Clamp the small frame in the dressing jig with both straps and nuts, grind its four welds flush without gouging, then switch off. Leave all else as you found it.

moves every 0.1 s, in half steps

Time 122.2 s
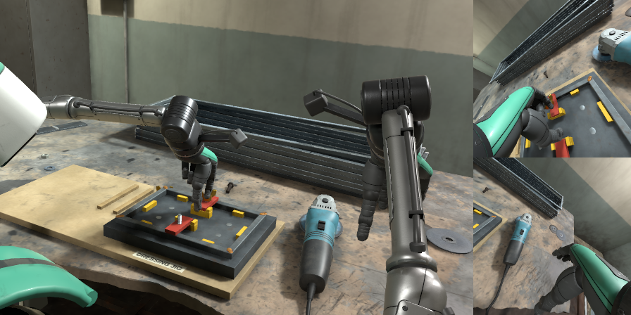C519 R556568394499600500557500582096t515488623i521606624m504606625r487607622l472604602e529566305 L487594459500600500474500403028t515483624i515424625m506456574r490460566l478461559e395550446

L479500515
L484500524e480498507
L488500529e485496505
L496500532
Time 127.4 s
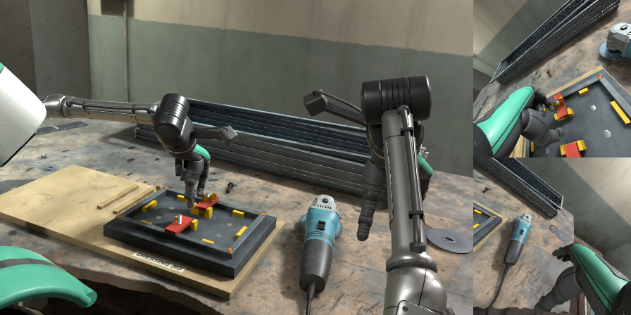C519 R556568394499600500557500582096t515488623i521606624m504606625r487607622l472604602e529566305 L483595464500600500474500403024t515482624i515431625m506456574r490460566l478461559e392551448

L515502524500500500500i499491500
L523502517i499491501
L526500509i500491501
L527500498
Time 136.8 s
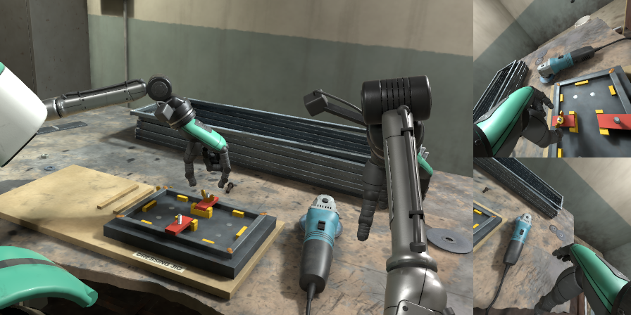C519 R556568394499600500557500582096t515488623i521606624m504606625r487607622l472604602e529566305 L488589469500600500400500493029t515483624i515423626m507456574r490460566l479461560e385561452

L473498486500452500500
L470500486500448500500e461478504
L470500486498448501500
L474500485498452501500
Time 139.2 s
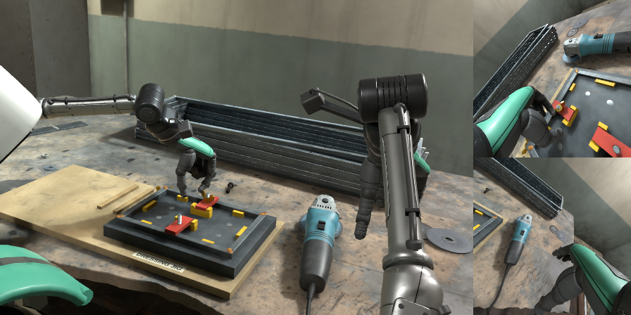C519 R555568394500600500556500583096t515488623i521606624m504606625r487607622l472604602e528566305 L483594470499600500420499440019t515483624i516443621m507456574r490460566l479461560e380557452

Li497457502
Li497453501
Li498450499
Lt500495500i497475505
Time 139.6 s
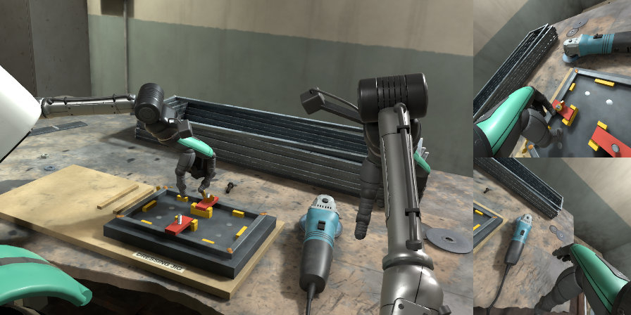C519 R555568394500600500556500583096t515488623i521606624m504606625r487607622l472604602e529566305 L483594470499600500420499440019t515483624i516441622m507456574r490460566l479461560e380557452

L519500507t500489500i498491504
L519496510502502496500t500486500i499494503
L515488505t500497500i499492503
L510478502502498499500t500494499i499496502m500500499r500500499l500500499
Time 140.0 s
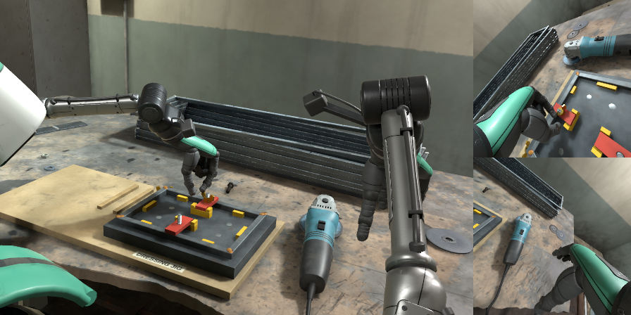C519 R556568394500600500557500582096t515488623i521606624m504606625r487607622l472604602e529566305 L486593471501600500419501441005t515471624i517446623m507456574r490460566l479461560e381557452

L508482501500480500500t501489497i500504499m500500497r500500497l500500497
L510488499500458500500t501484495i502515495l501500497
L512494498500438500500t501487496i502511496m500500497r500500497
L512498498500426500500t499506502i498491503m500500502r500500503l500500502e557476478
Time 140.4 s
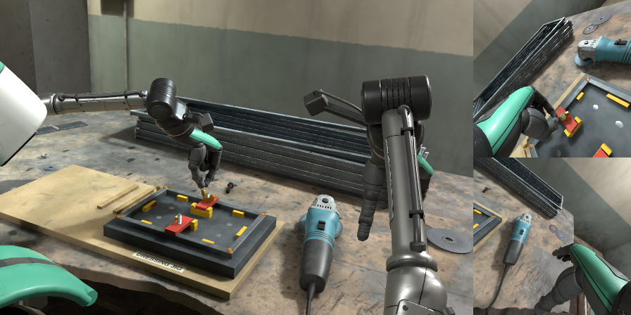C519 R556568394500600500557500582096t515488623i521606624m504606625r487607622l472604602e529566305 L487591471501600500438500422000t516461621i517450622m507456571r491460563l479461557e387554450

L512500498500420500500i498488504r500500502l500500502e568476471
L512498498501418502500e577482464
L512502498501418502500t500503501r500500501l500500501e584492457
L513498500500418500500e588496449
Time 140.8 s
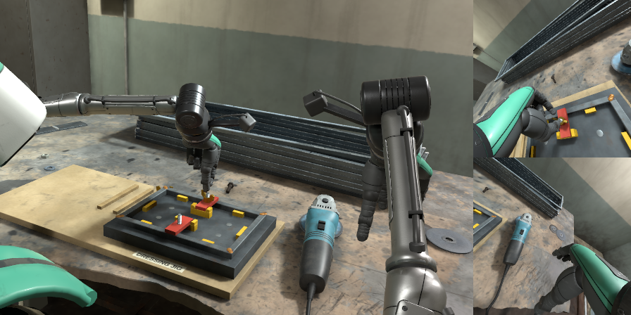C519 R556568394500600500557500582096t515488623i521606624m504606625r487607622l472604602e529566305 L490591471501600500491500400006t515468624i515439626m507456574r491460565l479461559e401551443

L510498499500418500500e590500439
L509500498500422500500
L509500498501436502500
L506500498501454502500
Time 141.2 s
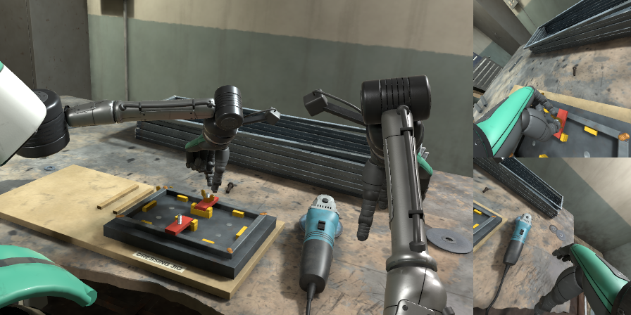C519 R556568394500600500557500582096t515488623i521606624m504606625r487607622l472604602e529566305 L492591471501600500543500410006t515469624i515439626m507456574r491460566l479461559e419552430

L503498500500474500500
hold
hold
hold
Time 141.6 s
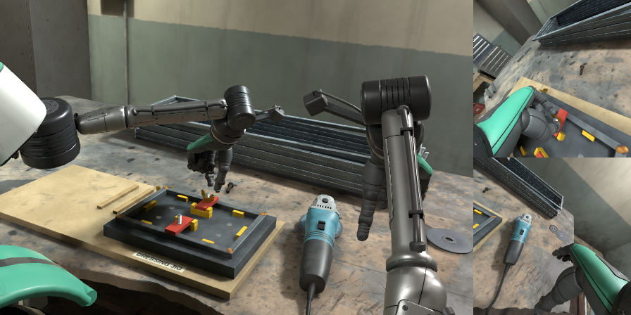C519 R556568394500600500557500582096t515488623i521606624m504606625r487607622l472604602e529566305 L492591471501600500553500415006t515469624i515439626m507456574r491460566l479461559e424553425

hold
hold
hold
L489510496
L479520494501500502500
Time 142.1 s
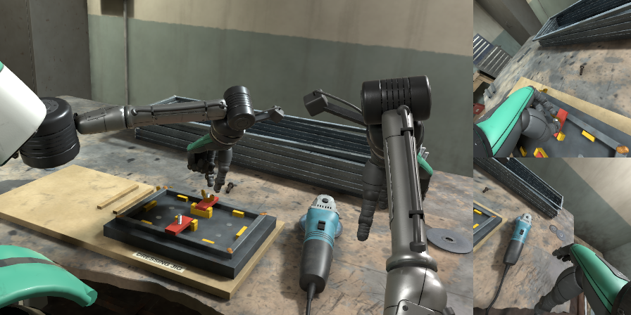C519 R556568394499600500557500582096t515488623i521606624m504606625r487607622l472604602e529566305 L492591470501600500553500415006t515469624i515439626m507456574r491460566l479461559e423553426

L482526497
L492524499498504501500
L496526498497536503500
L496526498498570504500t499499501i499499500e427496565
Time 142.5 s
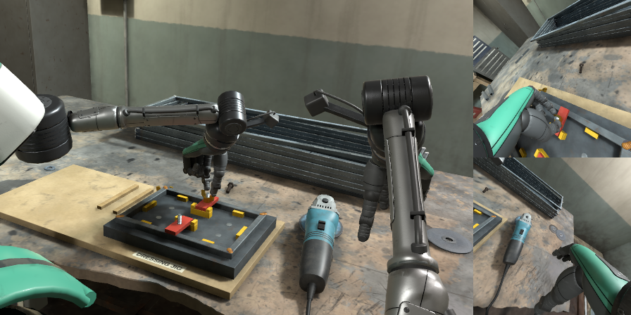C519 R556568393499600500557500582096t515488623i521606624m504606625r487607622l472604602e529566305 L490593470501600501545500411005t518467623i516438626m507456574r491460566l479461559e417553433

L494524502500592503500e409494572
L493524504500598503500t494502502e405502565
L495522504500586503500t493502501e422506548
L499500498501568502500t499500500
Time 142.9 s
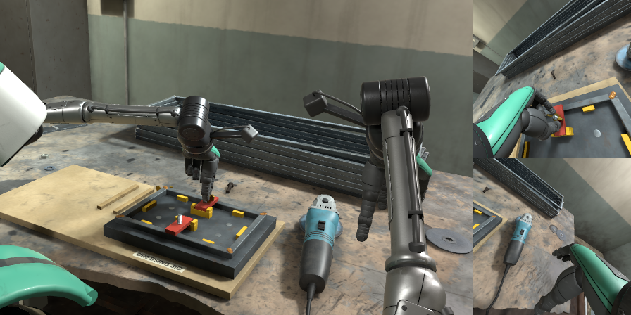C519 R556569395499600500556500583096t515488623i521606624m504606625r487607622l472604602e529566305 L489597471500600500483500401007t514469625i515438626m507456574r491460566l479461559e399553445

L500494497500552500500
L500496497499546498500
L500500500499544498500
L500500500502544499500
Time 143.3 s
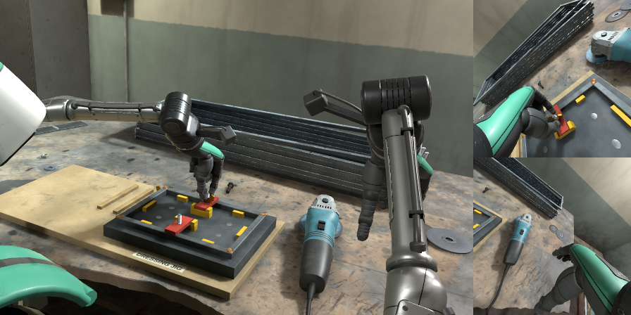C519 R556568394499600500557500582096t515488623i521606624m504606625r487607622l472604602e529566305 L489596470500600500450500414006t514468625i515438626m507456574r491460566l479461559e391554449

L500500500500542500500
L499500498500542500500
L500500500499544498500e475508508
L500500500499544498500
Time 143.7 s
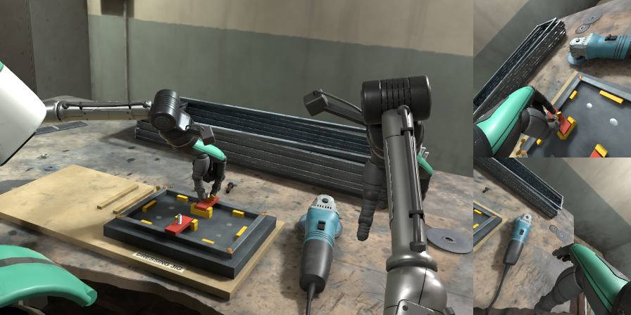C519 R556568394499600500557500582096t515488623i521606624m504606625r487607622l472604602e529566305 L489596470500600501426500433006t514468625i515438626m507456574r491460566l479461559e386557451

L498498501500542500500i500501499
L497500500500542500500
L500498500500544500500
L500500500499544498500i500500501
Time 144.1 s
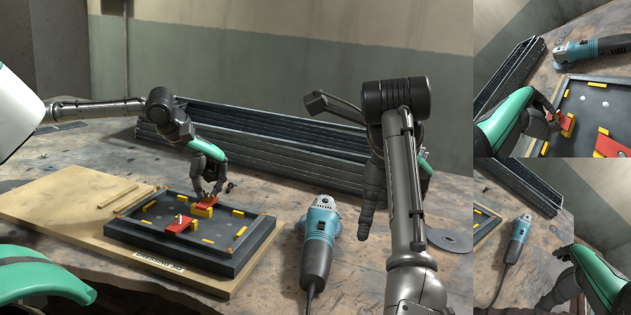C519 R556568394499600500557500582096t515488623i521606624m504606625r487607622l472604602e529566305 L489596470500600500409500459006t514468625i515439625m507456574r491460566l479461559e384560452

L500500500500544500500
L498500501500544500500
L500498500500544500500
L499500498500544500500e512508498
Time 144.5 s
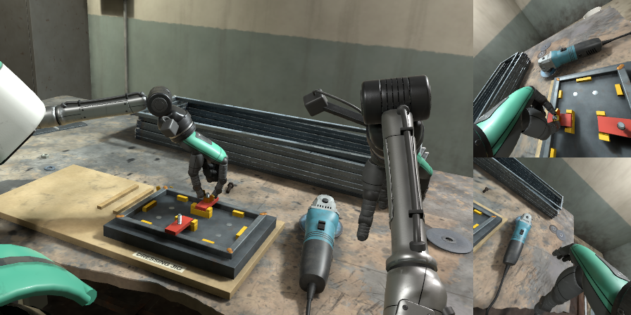C519 R556568394500600500557500582096t515488623i521606624m504606625r487607622l472604602e529566305 L489596470500600500401500490006t514468625i515438626m507456574r491460566l479461559e385563452

L499500498500544500500
L500498500500542500500i500500499
L500498500500542500500
L500498500500544500500
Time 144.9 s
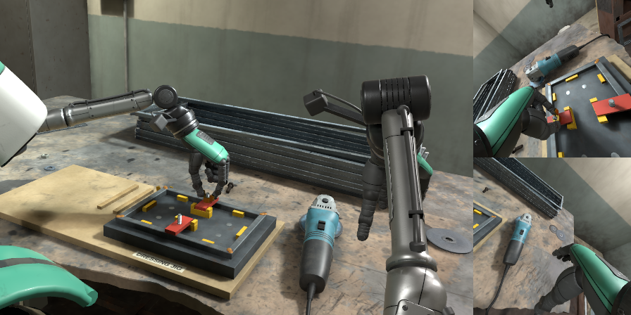C519 R556568394500600500557500582096t515488623i521606624m504606625r487607622l472604602e529566305 L489596470499600500402499520006t515468625i515438625m507456574r491460566l479461559e390565451

L499500498500544500500
L499500498500544500500
L499500498500530500500t499500499i500502500
L500500497500514500500t497500499
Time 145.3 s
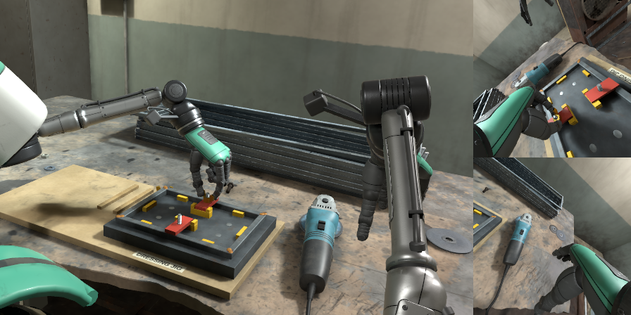C519 R556568394499600500557500582096t515488623i521606624m504606625r487607622l472604602e529566305 L489596470500600500411500546008t518469625i515436626m507456574r491460566l479461559e397565448

Li501504499
Lt495499499
Lt494498499i501504499
L496498495506512498500t496497499i501506499
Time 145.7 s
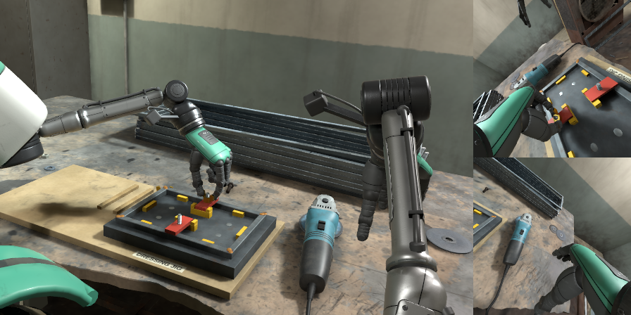C519 R556569394499600500557500582096t515488623i521606624m504606625r487607622l472604602e529566305 L489596470500600500412500548008t519469624i515436626m507456574r491460566l479461559e398565448

L496498495510526494500t497490497i502511497m500500498r499499498l500500498
L496500495512536492500t498484495i503517494m500500497r500500497
L495500494512538492500t496484495i503519494m500500497l501500497
L495500491512540490500t495485495i503518494m500500497r500500497e509494495
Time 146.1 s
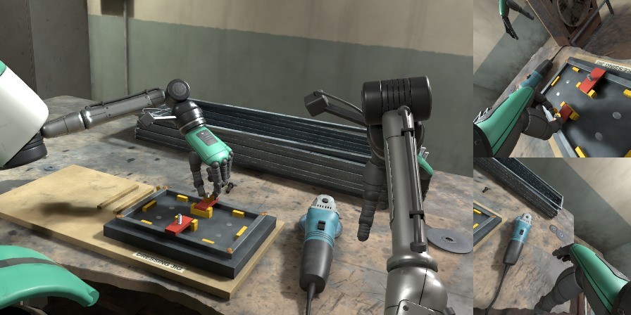C519 R556569394499600500557500582096t515488623i521606624m504606625r487607622l472604602e529566305 L490596471507599508425500567003t524465623i515437625m507456571r490460563l479461557e400565447

L492500491512540490500m500500497r500500497l501499498e507496496
L491500492511540491500t492491497i503514495m500500497l501499498e509496495
L489500491509540489500t490494499i502511497m500500497r500500497l500500498e509504498
L489500493508534491500t490494498i502512496m500500497l500500498
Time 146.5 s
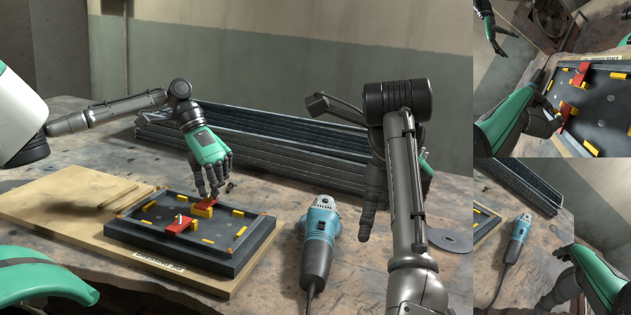C519 R557569394499600500557500582096t515488623i521606624m504606625r487607622l472604602e529566305 L490596471518598512444500583002t528463623i515437625m507456567r490460560l479460554e401565446

L489502493506524495500t489492498i502514496m500500497r500499498l500500498
L489502493503518497500t488493498i502514496m500500497r500499498l500499498
L488502492503518497500t488495499i502513496
L488502492503518497500t487496500i502511497m500499498r499499498
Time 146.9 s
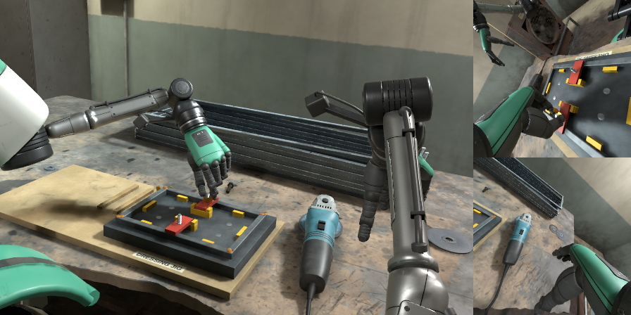C519 R557569394499600500557500582096t515488623i521606624m504606625r487607622l472604602e529566305 L490596471523597512453500588002t529463622i515437626m507456564r491459557l479459552e403565445

L486502493503518497500t487498500i502509498l500499499
L486504493503518497500t486500500i501507498r499498499
L486504493503518497500i501506498m499501502r500499501l500500501
L486504493503518497500t486502501m499501503r500500502l501501502
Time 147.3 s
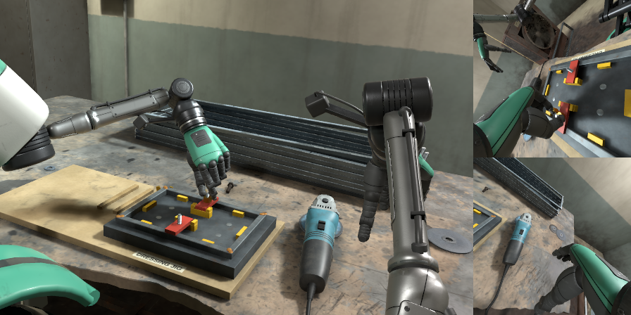C519 R557569394499600500557500582096t515488623i521606624m504606625r487607622l472604602e529566305 L490596471526596511460500592002t530463622i515436626m506455564r490458557l478459552e404565444

L488504495503518497500t486501501m500501504r500501503l501501503
L485504495503518497500t486498501i502510498
L485504495503518497500t486498500m500500501l500500501
L485504495502520496500
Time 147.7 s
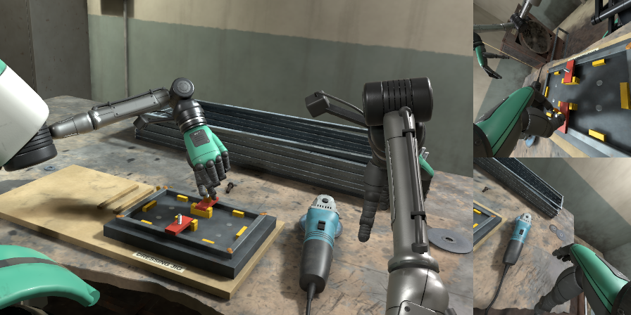C519 R557569394499600500557500582096t515488623i521606624m504606625r487607622l472604602e529566305 L491595470530595510468500595001t531463622i515436626m507456567r490458560l479459554e405564443

L496496498500500500500m500500499r500500499l500500499
hold
Lm500500499r500499498
Ll500499499
hold
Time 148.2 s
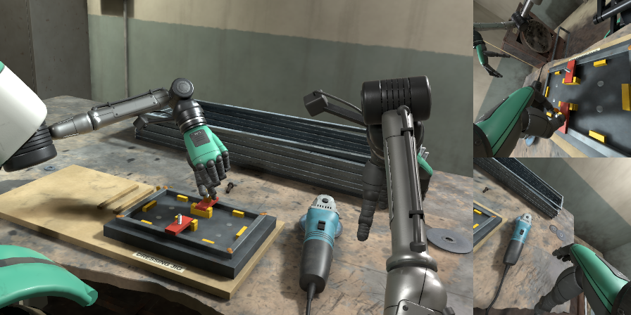C519 R556569394499600500557500582096t515488623i521606624m504606625r487607622l472604602e528566305 L491595470530595510466501594002t531463622i515437626m507456566r490458558l478459553e405564443

Lt488498500m500499499
L490498498500490506500t488500501i501507498m500500501r500500501l501501501
L487500498496472514500t487507502i500499499m500500502r500500503l500500502
L487502498493458519500t487513502i500493499m500502505r500502506l501502504
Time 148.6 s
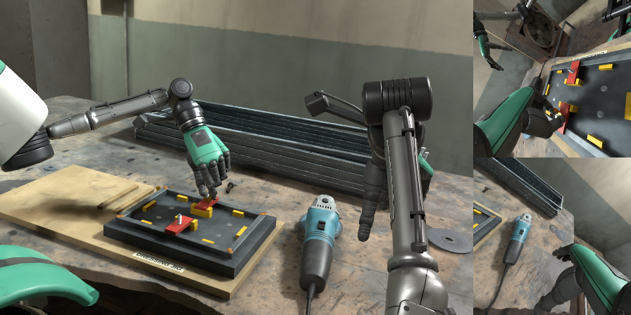C519 R556569394499600500557500582096t515488623i521606624m504606625r487607622l472604602e529566305 L490596470523597511454500589004t527464623i515436626m507456567r490458560l478459554e403565445

L490500498490454522500t488515501i500491499m500502505r500501503l500501503
L496498498487454519500t488515501i500492500m500502504r500500502
L499496498487454516500t490510500i501493500m500500502r500500502l500500502
L500496500488452513500t496503500m500500502e479496510
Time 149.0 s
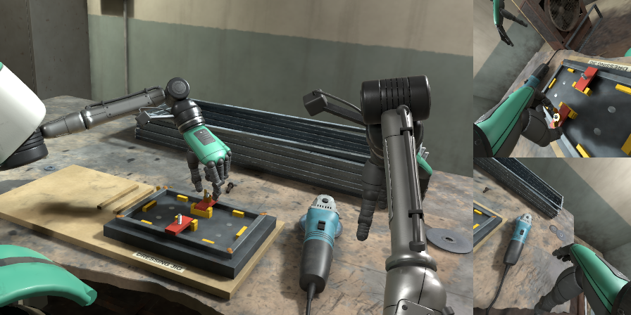C519 R556568394499600500556500583096t515488623i521606624m504606625r487607622l472604602e529566305 L489595470507599507427500568024t513481624i515426625m507458572r490459564l478460557e400565446

L501498502486454512500t500499500i500499500m499498503r500500502
L500490503489462509500t503497500i500502500r500500502l501500501
L501482502492472506500t502498500
L501472502496478501500r500501501l500500501
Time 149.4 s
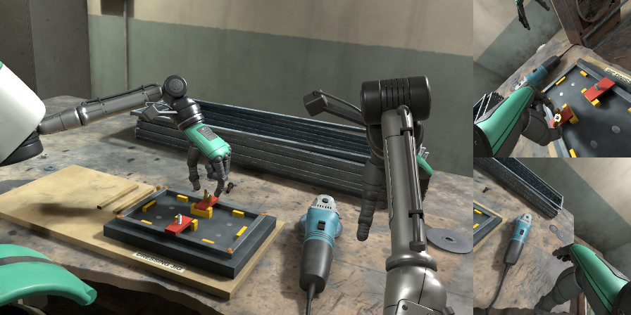C519 R556569394499600500557500582096t515488623i521606624m504606625r487607622l472604602e528566305 L489593470500600501412499548022t515479624i515427625m506456574r490459566l479460559e398564447

L500466500497478500500
L489470509500472500500
L477482522500466500500
L466492537500456500500e439494521
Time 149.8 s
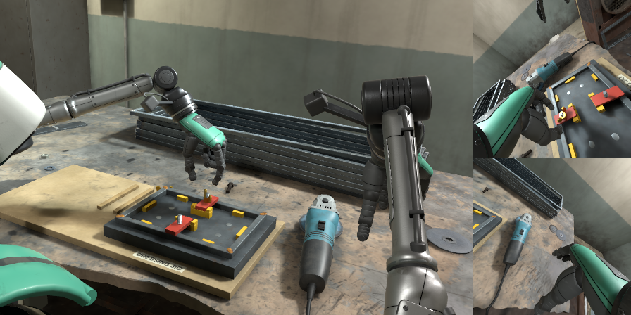C519 R556568394499600500557500582096t515488623i521606624m504606625r487607622l472604602e529566305 L486588473500600500404500528022t515479624i515427625m506456574r490460566l478460559e392563450

L463498542500446500500
L461498541500442500500
L461498541500440500500
L461498541500440500500
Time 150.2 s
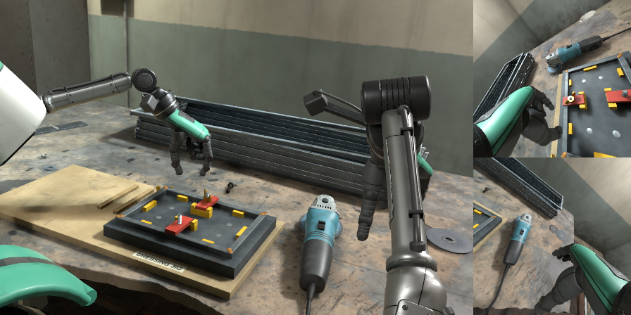C519 R556568394499600500557500582096t515488623i521606624m504606625r487607622l472604602e529566305 L478588482500600501401500486022t515479624i515427625m506456574r490460566l478460559e379561453

L461500541500440500500
L463506540500440500500e460486502
L463510540500440500500e470486502
L458522546500446500500e469496500
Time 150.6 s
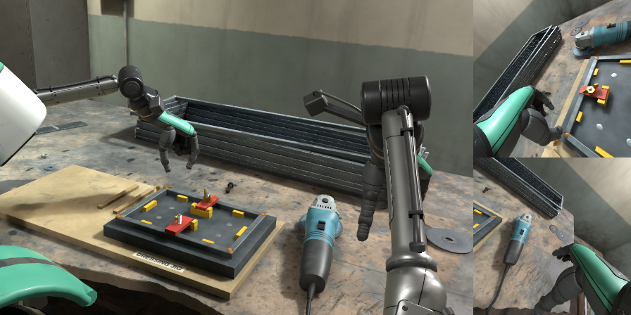C519 R556568394499600500557500582096t515488623i521606624m504606625r487607622l472604602e529566305 L470590491500600501416500446022t515479624i515427625m506456574r490460566l478460559e371559454

L452536554500456500500e466506500
L453544550500470500500
L464542538500480500500
L480526523500488500500
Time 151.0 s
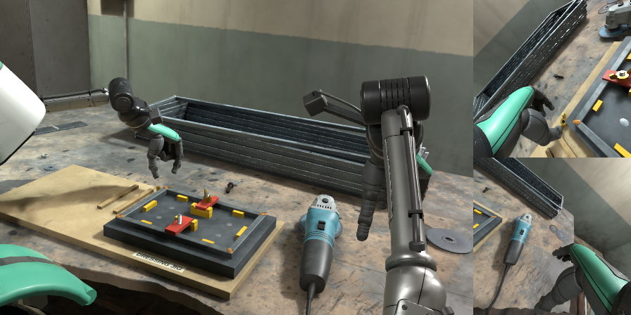C519 R556568394499600500557500582096t515488623i521606624m504606625r487607622l472604602e529566305 L461598500500600500429500430022t515479624i515427625m506456574r490460566l478460559e365561454

L492510509
hold
hold
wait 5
L500510497500506500500t500497500i499503500
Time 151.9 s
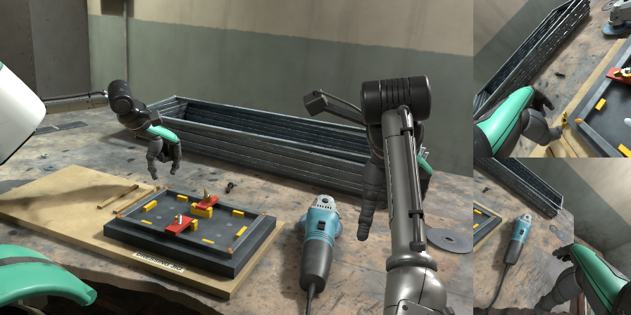C519 R556568394499600500557500582096t515488623i521606624m504606625r487607622l472604602e529566305 L461599501500600500429500429022t515479624i515427625m506456574r490460566l478460559e365562454

L502520496500512500500t500496500i499504500
L502526496500512500500t501500500i499500500
L502522499t501495499i501505499m500500499r500500499
L500524497498502501500t500499500i500502500m501500500r500500501
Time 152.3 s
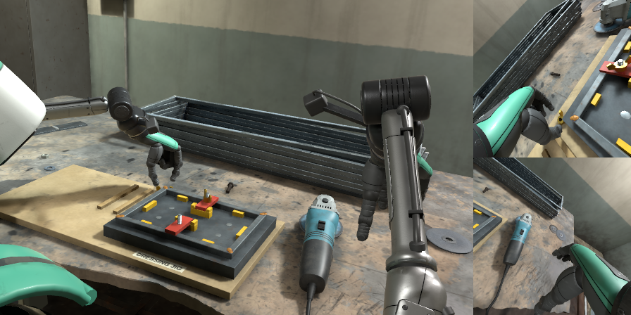C519 R556568394499600500557500582096t515488623i521606624m504606625r487607622l472604602e529566305 L461603500500600501425500434018t515476624i515429625m506456574r490460566l478460559e364564454

L499524498t500495499i501505499m500500499r500500499
L500524500t500490498i501510498m500500497r500500497l501500498
L500522500t500501500i499500500m500500501r499500500l501501500
L499514498t500498500i500502500m500500501r500500501
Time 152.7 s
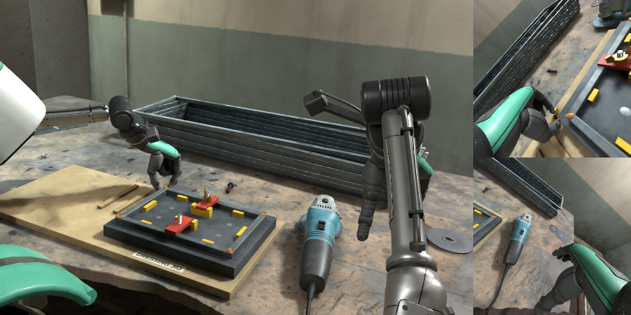C519 R556568394499600500557500582096t515488623i521606624m504606625r487607622l472604602e529566305 L461608500499600500424499434007t515469623i516437624m506456572r490460564l479461558e364566454

Lt500506502i499495502m500500502
Li500497501
L500500500
L500500500t500497500i500503500
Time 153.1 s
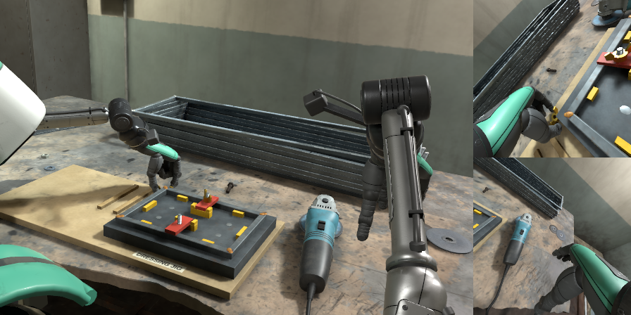C519 R556568394499600500557500582096t515488623i521606624m504606625r487607622l472604602e529566305 L461609500499600500425499434015t515474625i515432626m506456574r490460566l479461559e364566454

Lt500493500i500506500
hold
Lt499495500i500506500
Lt499495500i500506500
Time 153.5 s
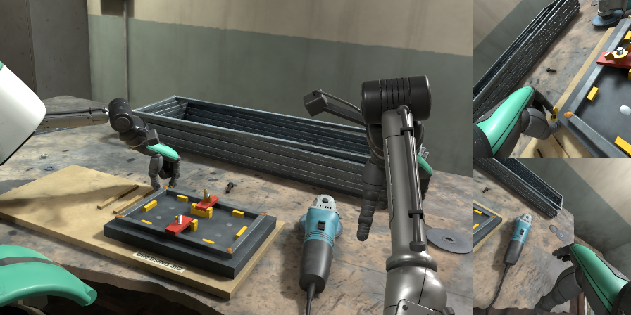C519 R556568394499600500557500582096t515488623i521606624m504606625r487607622l472604602e529566305 L461609500499600500424500434006t515468625i515438626m506457574r490460566l479461559e364566454

Lt500496499i500504499
Lt501491497i501509497m500500498r500500498l500499499
Lt502486495i502514495m500500497r500500497l501500497
L500498500t502485495i502514495
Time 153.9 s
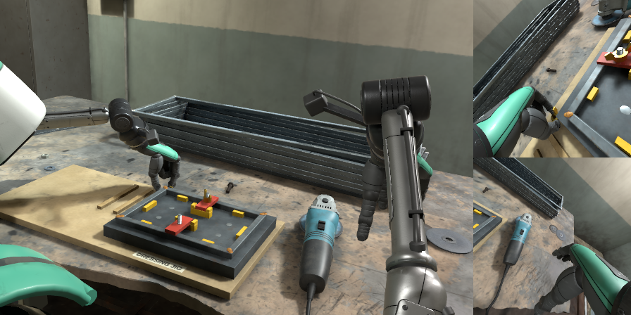C519 R556568394499600500557500582096t515488623i521606624m504606625r487607622l472604602e529566305 L461609500499600500425499434004t515467624i515439626m506456572r490460564l479461557e364566454

L500496500t502484495i503515495m500500497r500500497l501500497
L500492500m500500497r500500497
L500484500m500500497l500500498
L500474500m500500497r500500497l500500498
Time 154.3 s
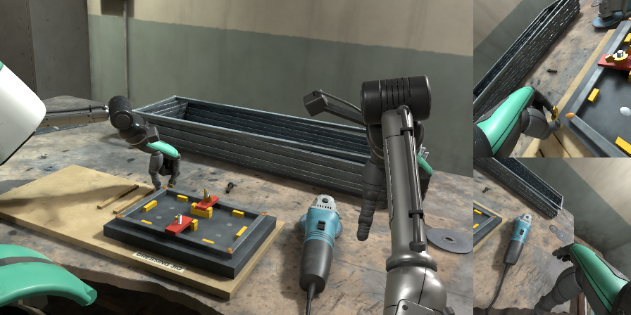C519 R556568394499600500557500582096t515488623i521606624m504606625r487607622l472604602e529566305 L461607500499600500424499434004t515466624i517439626m506456569r490460561l479461555e364566454

L500464500
L500456497502502499500m500500497r500499497l500499498
L501446492500506500500e502476499
L504438483500510500500m500500497l500499498e500472497
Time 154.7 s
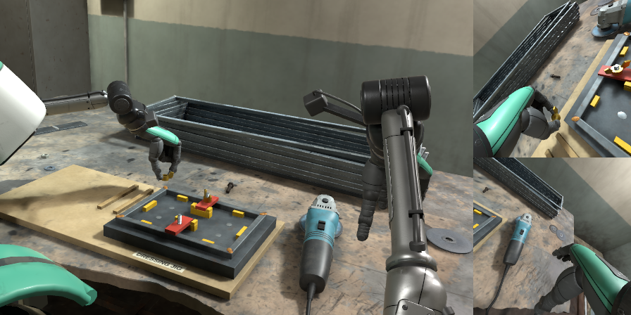C519 R556568394499600500557500582096t515488623i521606624m504606625r487607622l472604602e529566305 L462598499500600500423500437004t515466624i517439626m506456565r490459558l479460552e364563454

L510434465500520500500r499499499l500499499
L516436447500530500500
L518454435500540500500t502485495m500499498r500499499l500499499
L519476426500548500500
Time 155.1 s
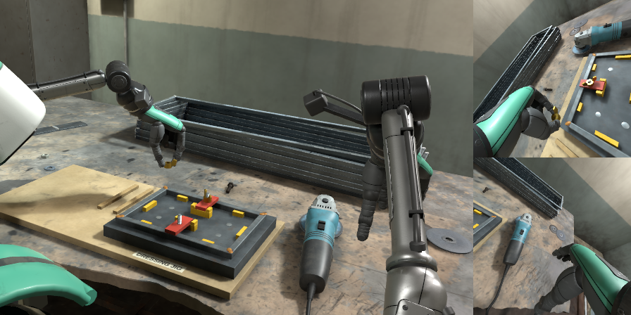C519 R556568394499600500557500582096t515488623i521606624m504606625r487607622l472604602e529566305 L465587488500600501410500456004t515466624i517439626m506455563r490459557l478459551e365559454

L521492419500552500500
L524498417498552501500r499498499
L524498414497552500500e514504501
L524500414499552498500e516502500
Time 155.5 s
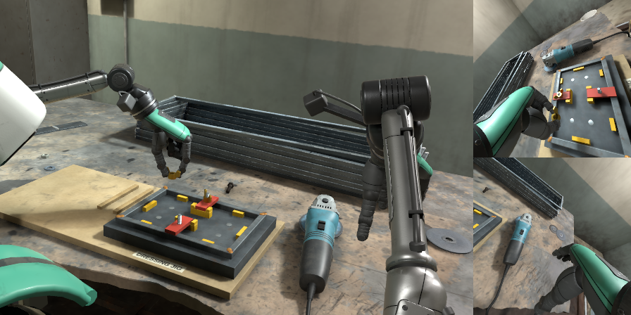C519 R556569394499600500557500582096t515488623i521606624m504606625r487607622l472604602e529566305 L470586471500600500400500492004t515466624i517439626m506455562r490457556l478458551e367560454

L522500415499552498500
L522502415500550500500
L524510414498546501500
L525512415498540501500
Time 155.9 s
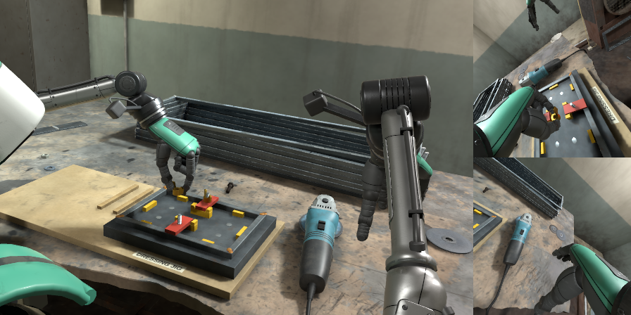C519 R556568394499600500557500582096t515488623i521606624m504606625r487607622l472604602e528566305 L475587453500600500404500527004t515466624i517439626m506455562r490457556l478458551e372562454

L518514429498530501500t503485495
L511512448499518498500
L505508472499508498500
hold
